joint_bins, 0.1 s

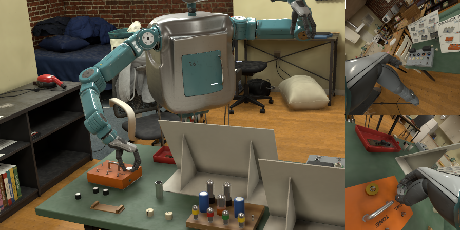R joints 18 64 -26 69 107 -66 -88, 386 -471 60, -1 -1 -100, 41 91 -1, 17, tips 14 32 124, 24 64 125, 6 63 125. L joints 82 58 -29 119 76 -115 45, 415 315 492, 0 0 -100, -100 0 0, 96, tips 15 12 123, 21 -106 124, 4 -106 125. Torso joints 389. Base. Camera 1996 -953 807, -88 37 -31, 41 91 -6

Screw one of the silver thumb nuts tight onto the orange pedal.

109 141 127 149 125 169 173 4 128 128 128 128 127 127 128 127 128 129 128 128 128 128 128 128 255 128 128 128 128 128 128 128 128 128 128 128 128 128
